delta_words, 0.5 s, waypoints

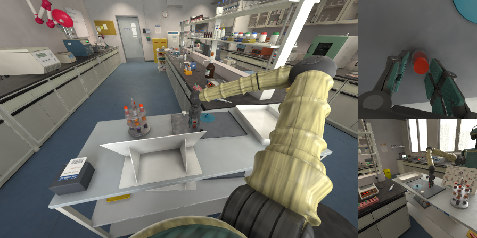R 115 560 699, 2 100 7, 96 0 -29, 41. Base. Head -37 36. Camera 607, 0 59 81, 100 0 0

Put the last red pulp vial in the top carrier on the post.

R right 0 close 32 B500500500
